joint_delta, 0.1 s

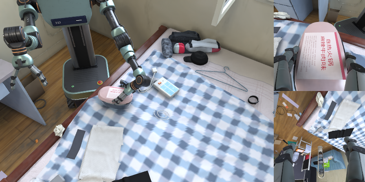R joints 78 -8 61 -6 -109 -86, 737 -169 470, 50 0 -87, 0 100 0, 126, tips 0 -75 146, 12 74 147, -12 74 147. L joints 50 16 32 49 -107 -35, 575 247 88, -23 -67 -71, -92 39 -7, 123, tips 0 75 145, 12 -61 147, -12 -68 148. Torso joints 447. Camera 1536 213 1309, -62 10 -78, 18 98 -1

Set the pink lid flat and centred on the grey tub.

R500500499500500500500 L514498470491509485485t500486504i500517502m500507503
